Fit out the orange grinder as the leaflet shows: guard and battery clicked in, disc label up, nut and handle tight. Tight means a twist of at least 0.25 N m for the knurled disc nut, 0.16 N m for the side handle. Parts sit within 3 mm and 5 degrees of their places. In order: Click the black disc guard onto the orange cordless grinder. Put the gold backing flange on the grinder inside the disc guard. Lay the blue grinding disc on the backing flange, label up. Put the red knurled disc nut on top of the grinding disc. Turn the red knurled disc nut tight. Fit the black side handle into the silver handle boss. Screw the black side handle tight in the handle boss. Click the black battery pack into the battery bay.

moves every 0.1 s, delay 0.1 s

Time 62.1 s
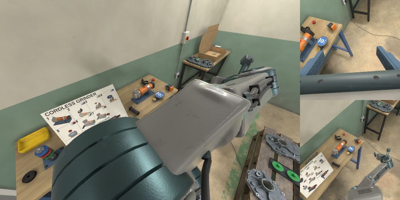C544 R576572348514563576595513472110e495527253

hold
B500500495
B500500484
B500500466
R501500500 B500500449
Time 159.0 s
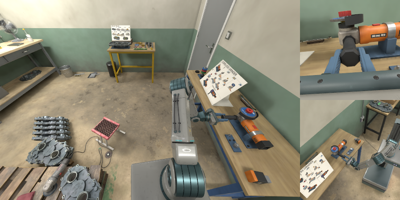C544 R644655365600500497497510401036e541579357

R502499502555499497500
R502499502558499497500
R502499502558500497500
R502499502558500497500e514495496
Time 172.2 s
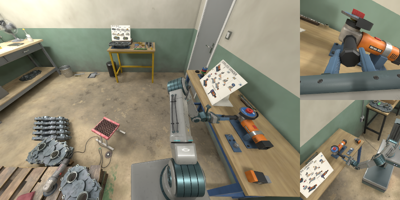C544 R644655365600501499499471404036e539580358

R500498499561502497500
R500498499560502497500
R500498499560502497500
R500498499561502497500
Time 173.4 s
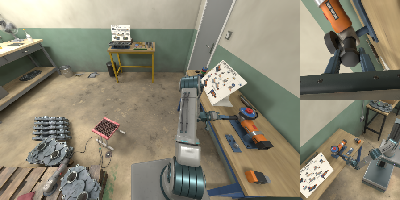C544 R644655365600501498500580560036e553573353

R501498499538501497500
hold
hold
hold
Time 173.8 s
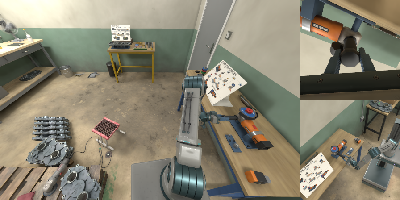C544 R644655365600501499501547588036e555572352

R500498499498502498512
R500498499493502499500
R500500500476501500500e498503502
R500501500457500501500
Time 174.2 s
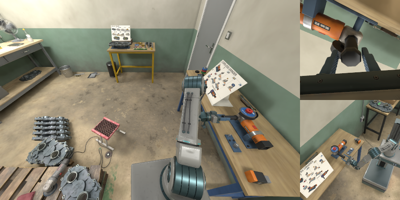C544 R645654365600500497502558582048e554573353

R500501500446500502500
R499501500444501502500
R499501500444501502500
R500500500444500502500
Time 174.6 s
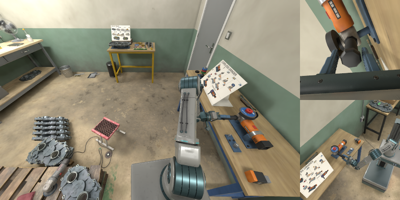C544 R645655365600500497501598519048e550575355

R500499500444500502500
R500500500444500502500
R500501500444500502500
R500500500444501502500
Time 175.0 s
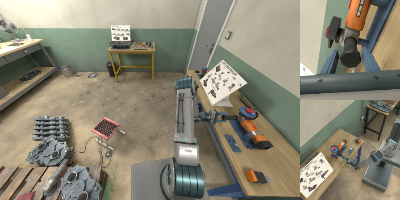C544 R645655365600500498499584445048e545577356

R499500500444501502500
R500499500444500503500
R500500500444500503500
R500500499444500502500e493504502
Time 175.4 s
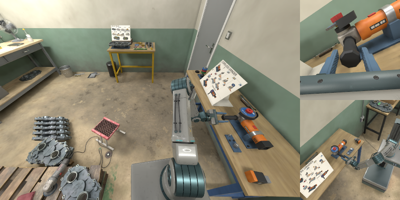C544 R645654365600500497497521402048e541579358

R499501500444500502500
R500500500444500502500
R500499500444500502500
R500500500444500502500
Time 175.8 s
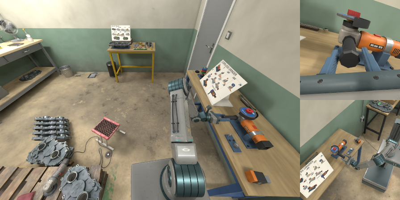C544 R645655364600500497498447415048e538581359

R500500500444500502500
R500500500444500502500
R500500500444500502500
R499500500444500502500
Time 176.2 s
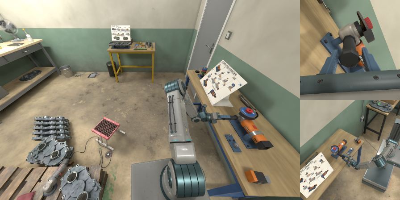C544 R645655365600500498499403477048e534584360

R500500500444501502500
R500500500448501502500
R500500500463500502500
R500500500481500501473
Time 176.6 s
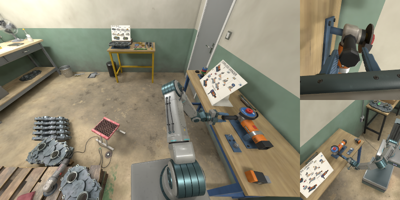C544 R645655364600500497501410543048e531586360

hold
R500499500504500500500
R500499500523500499500
R500499500543500498500e509493498
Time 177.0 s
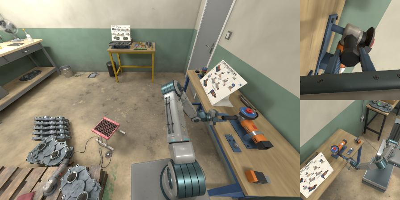C544 R645655364600500497501407538036e531586360

R500499500555500498500
R500499500557500497500
R500499500557500497500
R500498500557501496500
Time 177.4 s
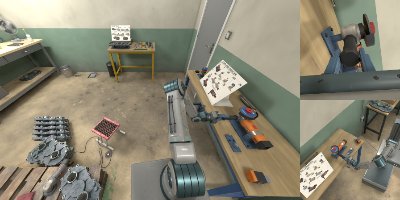C544 R645655364600502498501407463036e535582359

R500498500557501496500
R500498500557501496500
R501498500557502496500
R501498500557502496500e512496498
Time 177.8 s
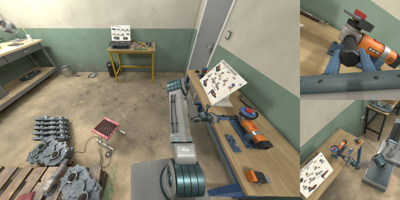C544 R645655365600501499499460408036e538580358

R501498499557502496500
R500498499557502497500
R500498499557502497500
R500498499557502497500
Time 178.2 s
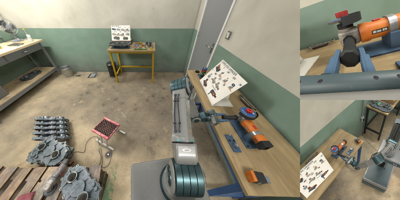C544 R645655365600500498498537407036e542579357

R500498499557502497500
R500498499556501498500e513493495
R500498499556501498500
R500498499557501497500
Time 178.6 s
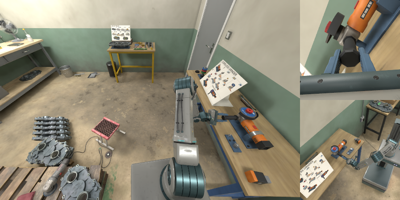C544 R644655365600501498498592460036e546576355

R501498499557501497500
R501498499557501497500
R501498499557501496500
R501498499557501496500
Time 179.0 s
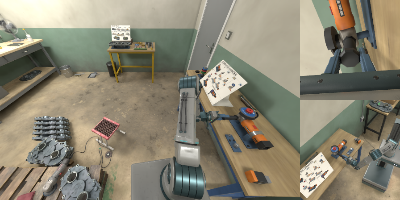C544 R645655365600502498499593537036e551574354

R501498499557501496500e514498496
R501498499553501496500
R501498499535501497500
hold
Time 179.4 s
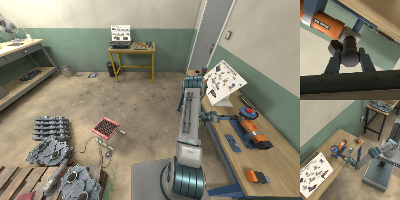C544 R645655365600501499501549587036e555572352

hold
R501498499500502498500
hold
hold
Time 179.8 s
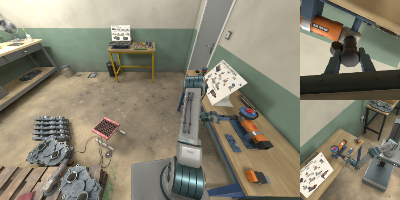C544 R645655365600501498501547588036e555572352

R501499499498502499512
R501499499493502499500
R500500499476501500500
R499501500457501501500
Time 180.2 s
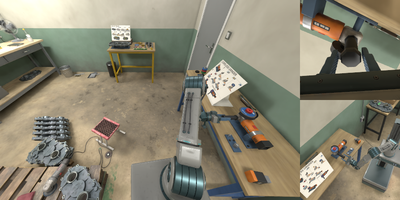C544 R645654365600500497502558581048e555573353

R499500500446501502500
R499500500444500502500
R500500500444500503500
R500501500444500502500
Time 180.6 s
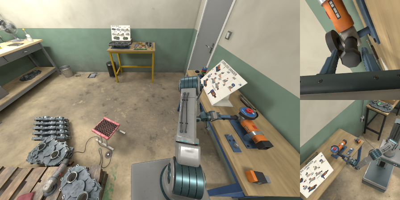C544 R645654364600500497500598519048e550575355

R500500500444500502500
R499500500444500502500
R499500500444501502500
R500500500444501502500
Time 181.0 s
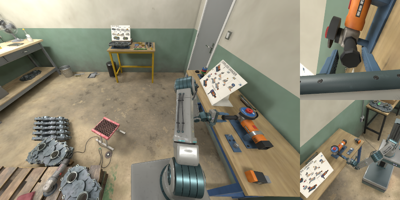C544 R645654365600500497499584445048e545577356

R500500500444500502500
R500499500444500502500e493503502
R500500500444500502500
R500500500444500502500
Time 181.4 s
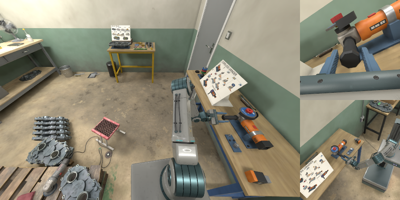C544 R645654365600500497497521402048e542579357

R500500500444500502500
R499500500444500502500
R500500500444501502500
R500500500444501502500
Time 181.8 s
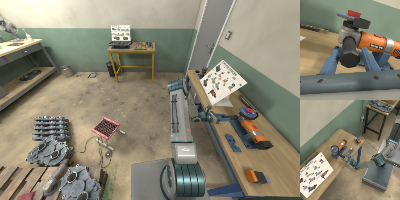C544 R645654364600499497497447415048e537582359

R500500500445500503500
R500500500445500503500
R500500500444500502500
R500500501444500502500
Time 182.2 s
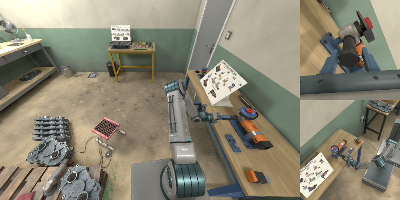C544 R645654365600500497499403476048e534584360

R500500500444500502500
R500499500447500502500
R499500499462500502500
R500500499481500501473
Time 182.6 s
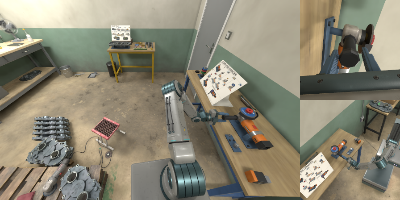C544 R645654365600500497501410544048e531586360

hold
R500499500504500500500
R500499500523500499500
R500499500543500498500e509493498
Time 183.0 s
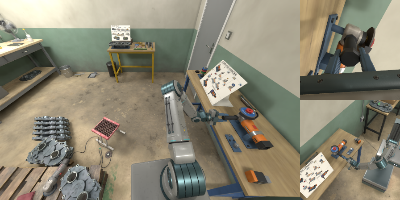C544 R645655364600500497501407538036e531586360

R500499500555500498500
R501498500557501497500
R501498500557501497500
R501498500557501496500
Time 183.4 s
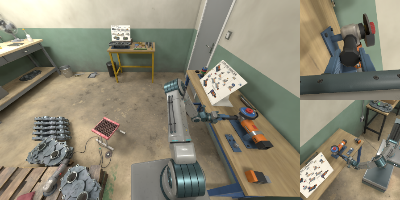C544 R645655364600502498501407463036e535582359

R501497500557501496500
R501497500557501496500
R501497500557502496500
R501497500557502496500
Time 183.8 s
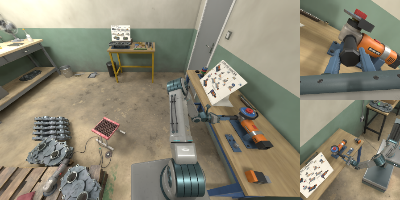C544 R645655364600502499500460408036e538580358

R501497499557502496500e513494497
R501497499557502497500
R501497499557502497500
R501497499557502497500
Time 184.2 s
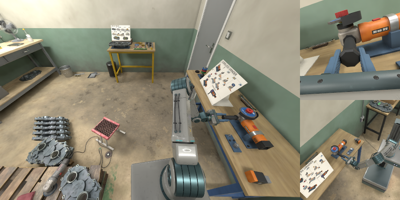C544 R645655365600501499499537407036e542578357

R501497499557502497500
R501497499557501498500
R501497498557501498500
R501497498557501497500
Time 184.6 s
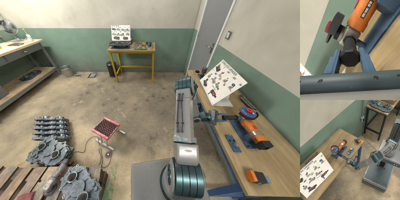C544 R645655365600501498499592461036e546576355

R501497498557501497500
R501498498557501497500
R501498498557501497500
R501498498556501496500e514496495
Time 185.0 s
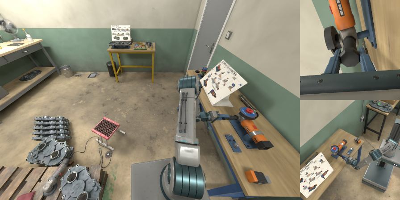C544 R645655365600501498499593537036e551574354

R501498498556501496500
R501498498553502496500
R501498498535502497500
R501498498515502498500
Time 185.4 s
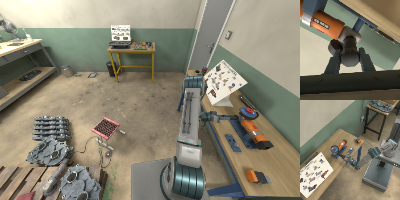C544 R645654365600501499501549587036e555572352

hold
hold
R501498498498502499512
R501499498493502499500
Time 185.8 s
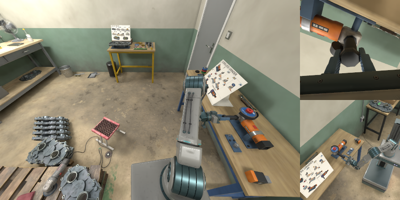C544 R645654365600501498501547588042e555572352

R501499499474501500500
R499502501454501502500
R499501500442501502500
R499500500439501502500
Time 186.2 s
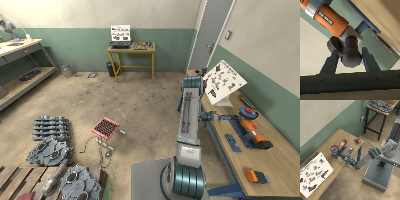C544 R645654365600500497502585553048e552574354

R500500500439500503500
R499500500439500503500
R499500500440500502500
R500500500440500502500
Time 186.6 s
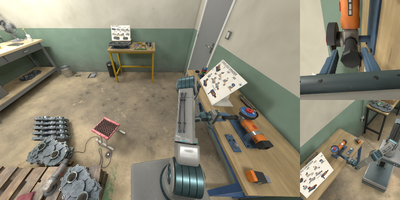C544 R645654364600500497499596472048e547576356

R500500500440500502500
R500500499439501503500
R500500500439501502500
R500500501440500502500e492505503
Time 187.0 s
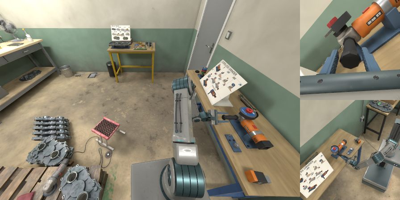C544 R645654364600500497497543410048e542578357

R500500500440500502500
R500500499440500503500
R500500500439500503500
R499500501439500503500
